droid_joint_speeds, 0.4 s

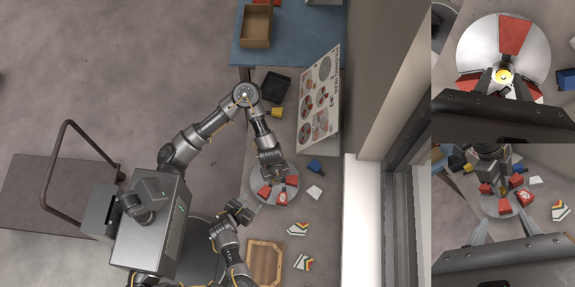R joints 107 -6 -97 124 -52 -37 -29, 381 177 155, 36 69 -63, 89 -46 0, 64. L joints -58 138 49 121 -63 11 103, 456 318 73, 0 0 -100, 87 49 0, 46. Torso joints 650. Camera 535 -267 1799, -19 37 -91, 97 18 -13

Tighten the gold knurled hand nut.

[0.19, 0.08, 0.11, 0.18, -0.11, 0.11, 0.23, 0.41, -0.03, -0.03, 0.07, 0.00, -0.06, -0.01, 1.80, 0.59, -0.001]
